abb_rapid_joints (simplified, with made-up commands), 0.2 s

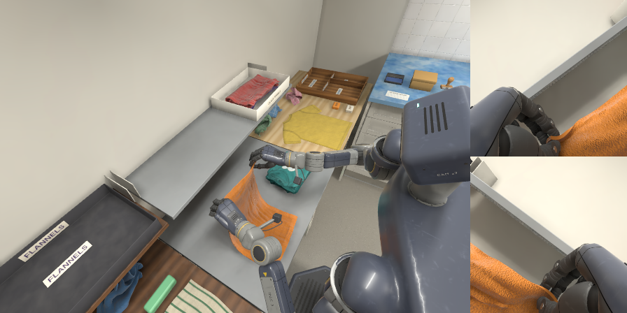R joints 68 50 -96 127 -7 -47 56, 514 -120 271, 70 19 -69, 67 18 72, 1, tips 16 41 123, 21 58 125, 4 56 124, -13 52 122, -28 54 109. L joints 68 36 -89 127 -1 -46 37, 515 116 270, 69 -19 -69, -67 18 -72, 0, tips 16 -41 123, 21 -56 125, 4 -56 125, -13 -51 122, -28 -53 109. Torso joints 595. Base. Camera 186 433 978, 43 -56 -71, -84 -54 -8
T_ROB_R: MoveAbsJ [67.6,50.5,-95.7,127.1,-6.9,-47.3,56.4], v10, fine, tool0;
T_ROB_R: g_MoveTo 0.9;
T_ROB_R: Set_thumb [15.8,41.0,122.8];
T_ROB_R: Set_index [20.9,57.6,125.2];
T_ROB_R: Set_middle [3.7,56.3,124.1];
T_ROB_R: Set_ring [-12.6,52.3,122.0];
T_ROB_R: Set_little [-27.9,54.4,109.3];
T_ROB_L: MoveAbsJ [67.9,36.3,-89.2,126.7,-0.7,-46.1,37.2], v10, fine, tool0;
T_ROB_L: g_MoveTo 0.0;
T_ROB_L: Set_thumb [16.0,-41.4,122.9];
T_ROB_L: Set_index [20.6,-55.8,125.3];
T_ROB_L: Set_middle [4.4,-56.2,124.7];
T_ROB_L: Set_ring [-12.8,-50.7,121.6];
T_ROB_L: Set_little [-27.7,-52.6,109.4];
Set_torso [594.6];
Set_base [0.0,0.0,0.0];

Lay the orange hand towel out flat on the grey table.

T_ROB_R: g_MoveTo 0.0;
T_ROB_R: Set_thumb [16.8,50.1,119.5];
T_ROB_R: Set_index [20.4,49.6,122.4];
T_ROB_R: Set_middle [3.8,55.2,123.6];
T_ROB_R: Set_ring [-12.6,52.2,122.0];
T_ROB_R: Set_little [-27.9,54.3,109.4];
T_ROB_L: Set_thumb [16.8,-50.0,119.5];
T_ROB_L: Set_index [20.5,-48.5,122.7];
T_ROB_L: Set_middle [3.8,-53.6,123.9];
T_ROB_L: Set_ring [-12.8,-51.1,121.6];
T_ROB_L: Set_little [-27.6,-53.4,109.4];
Set_base [0.1,0.0,0.0];
